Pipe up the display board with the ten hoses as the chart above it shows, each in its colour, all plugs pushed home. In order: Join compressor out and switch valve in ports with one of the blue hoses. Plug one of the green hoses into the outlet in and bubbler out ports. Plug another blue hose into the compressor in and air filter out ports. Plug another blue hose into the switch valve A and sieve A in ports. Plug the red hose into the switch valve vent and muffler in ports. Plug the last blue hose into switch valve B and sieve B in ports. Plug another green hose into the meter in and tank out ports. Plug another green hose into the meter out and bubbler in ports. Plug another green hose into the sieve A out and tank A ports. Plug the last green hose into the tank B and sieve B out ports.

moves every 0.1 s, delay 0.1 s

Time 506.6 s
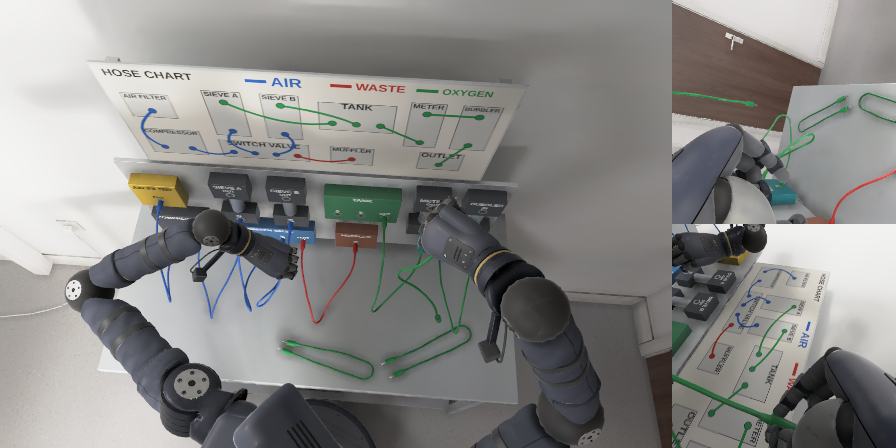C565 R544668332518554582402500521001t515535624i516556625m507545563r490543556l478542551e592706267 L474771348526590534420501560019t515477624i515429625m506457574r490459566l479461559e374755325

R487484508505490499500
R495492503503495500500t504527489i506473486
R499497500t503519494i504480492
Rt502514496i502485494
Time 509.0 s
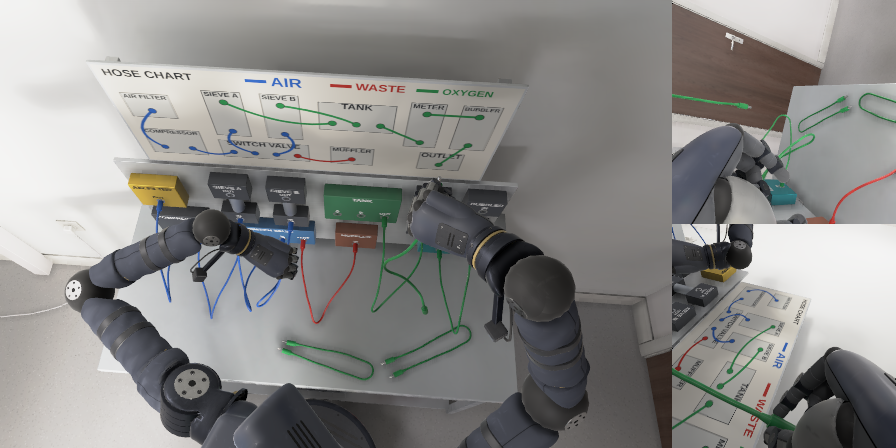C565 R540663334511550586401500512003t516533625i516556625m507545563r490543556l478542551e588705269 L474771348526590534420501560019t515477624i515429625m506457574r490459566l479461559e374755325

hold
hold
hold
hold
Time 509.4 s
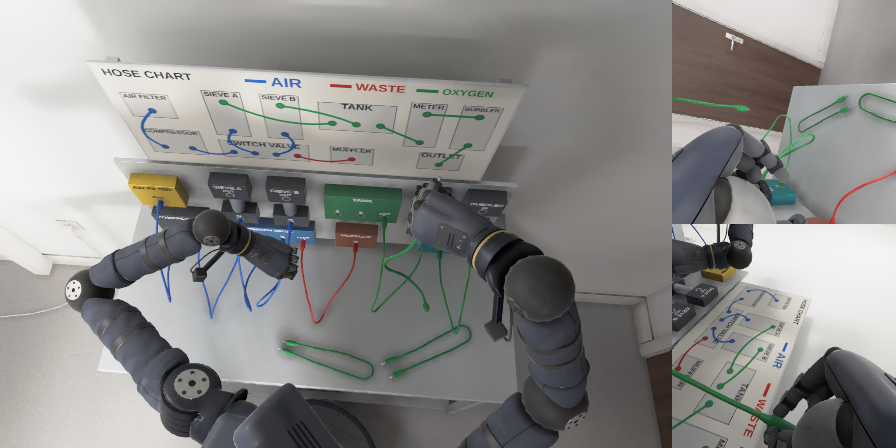C565 R540663334511550586401500512003t516533625i516556625m507545563r490543556l478542551e588705269 L474771348526590534420501560019t515477624i515429625m506457574r490459566l479461559e374755325

hold
hold
hold
hold
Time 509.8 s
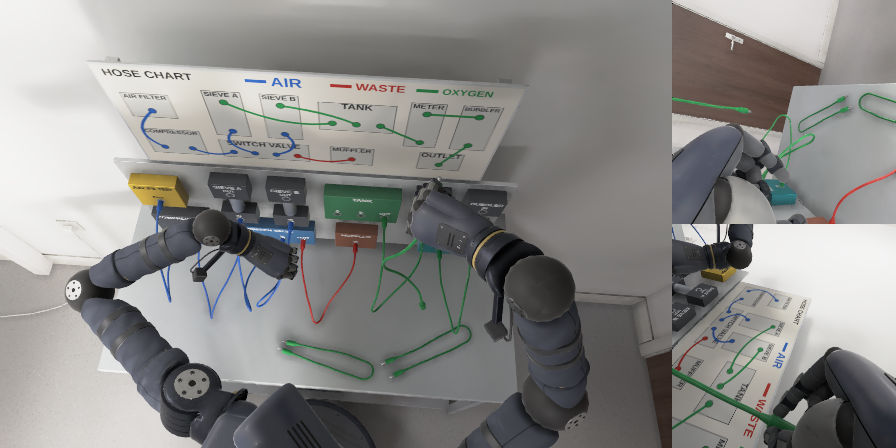C565 R540663334511550586401500512003t516533625i516556625m507545563r490543556l478542551e588705269 L474771348526590534420501560019t515477624i515429625m506457574r490459566l479461559e374755325

hold
hold
hold
hold
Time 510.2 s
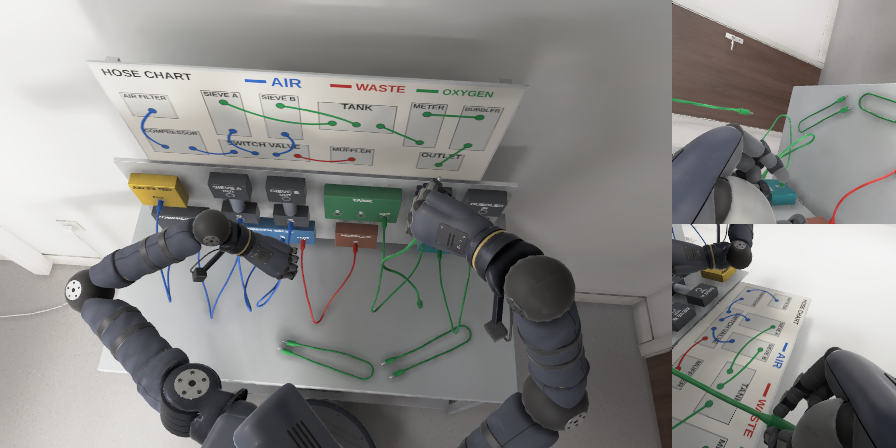C565 R540663334511550586401500512003t516533625i516556625m507545563r490543556l478542551e588705269 L474771348526590534420501560019t515477624i515429625m506457574r490459566l479461559e374755325

hold
hold
hold
hold
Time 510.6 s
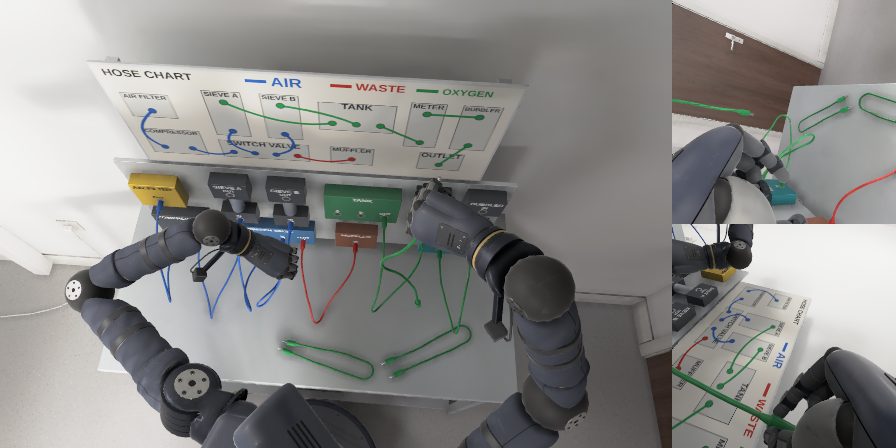C565 R540663334511550586401500512003t516533625i516556625m507545563r490543556l478542551e588705269 L474771348526590534420501560019t515477624i515429625m506457574r490459566l479461559e374755325

hold
hold
hold
hold
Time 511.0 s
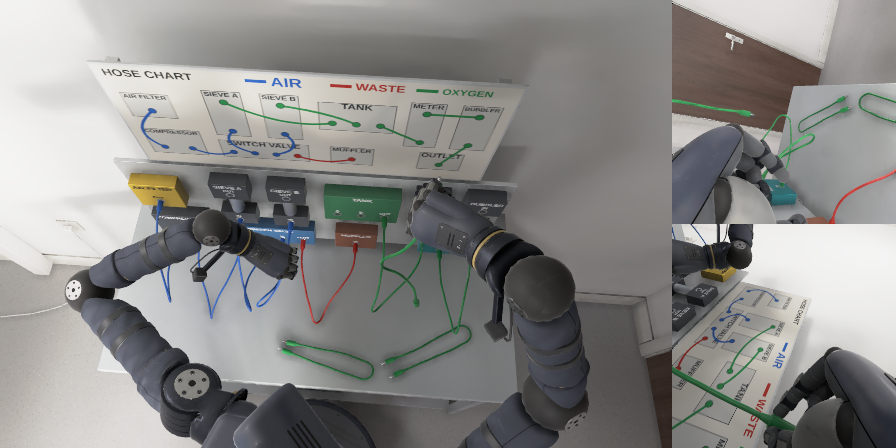C565 R540663334511550586401500512003t516533625i516556625m507545563r490543556l478542551e588705269 L474771348526590534420501560019t515477624i515429625m506457574r490459566l479461559e374755325

hold
Rt501516495
hold
hold
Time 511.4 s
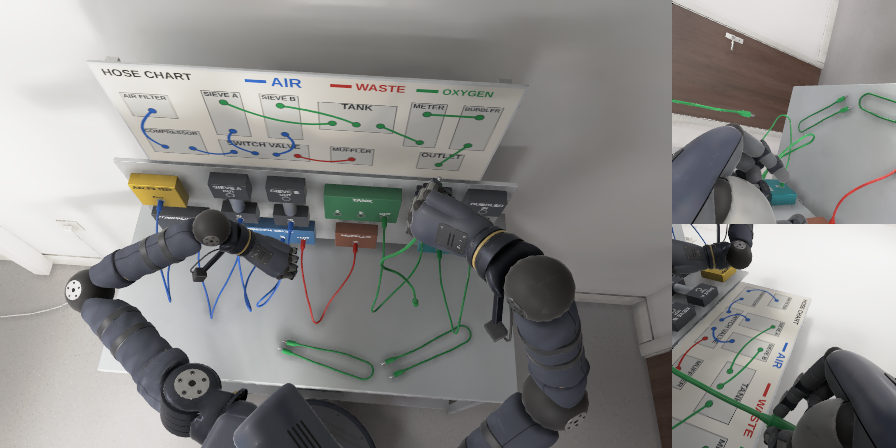C565 R540663334511550586401500512003t515533625i516556625m507545563r490543556l478542551e588705269 L474771348526590534420501560019t515477624i515429625m506457574r490459566l479461559e374755325

hold
hold
hold
L507500499498499501500t501502500i500499500
L517500499494497503500
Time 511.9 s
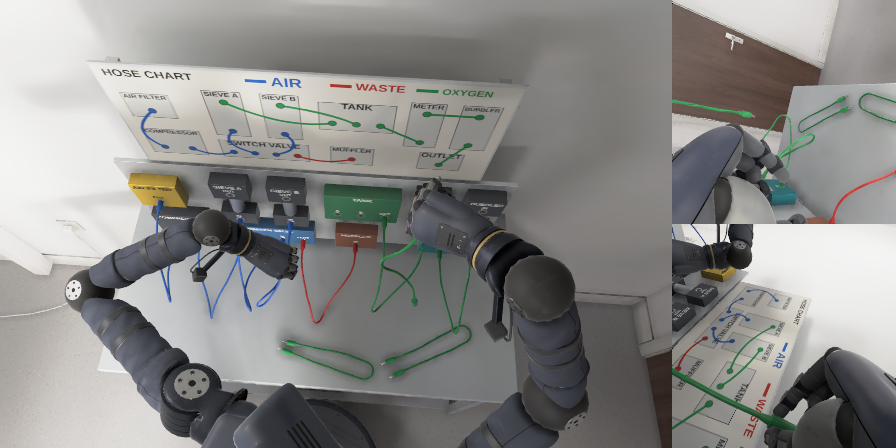C565 R540663334511550586401500512002t515533625i516556625m507545563r490543556l478542551e588705269 L474771348526591534420501560019t515477624i515429625m506457574r490459566l479461559e376755327

L530501499489494505500
L542503499485492507500
L553504498482491508500
L560503497479490509500
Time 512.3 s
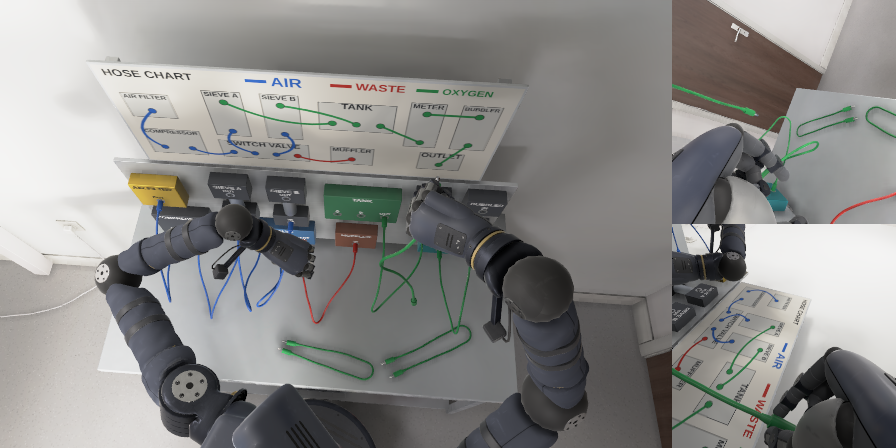C565 R540663335511550586401500512002t515533625i516556625m507545563r490543556l478542551e588705269 L488773346516597518415504552022t515479624i515428625m506457574r490459566l479461559e396762342

L562503496477490508500e565504527
L561504496477490506500
L560505496477490505500
L560505497476490504500
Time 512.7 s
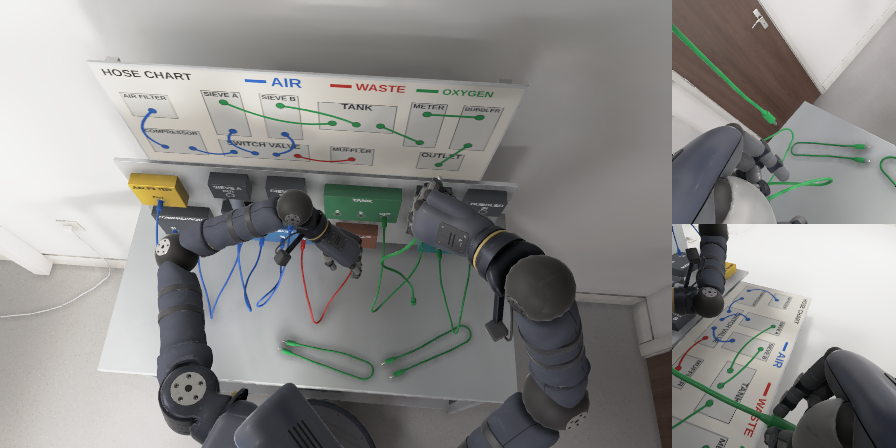C565 R540664334511550586401500512002t515533625i516556625m507545563r490543556l478542551e589705269 L514774344504599485407509536022t515479624i515428625m506457574r490459566l479461559e424764351

L560506497476490503500
L558507497477491502500
L550508494480493500500
L540507491483494499500e529510494
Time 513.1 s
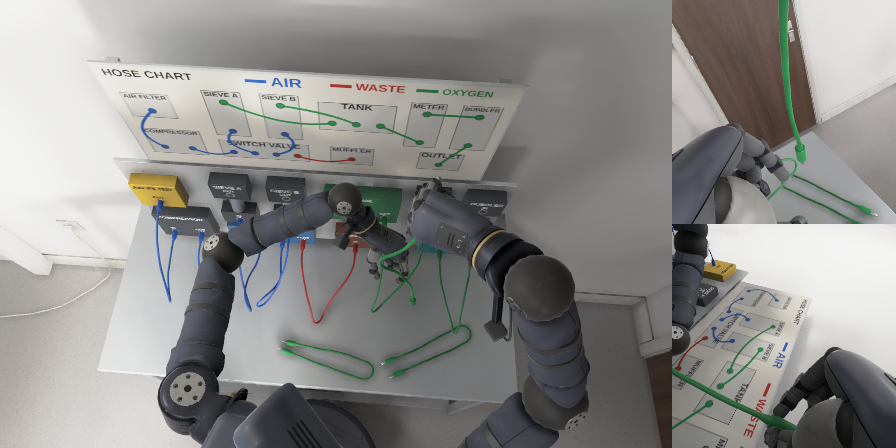C565 R540664335511550586401500512002t515533625i516556625m507545563r490543556l478542551e588705269 L537776341502590456403513522022t515479624i515428625m506457574r490459566l479461559e442767351

L525507487488495499500
L513507484493497499500
L504507483497498499500
L499506484
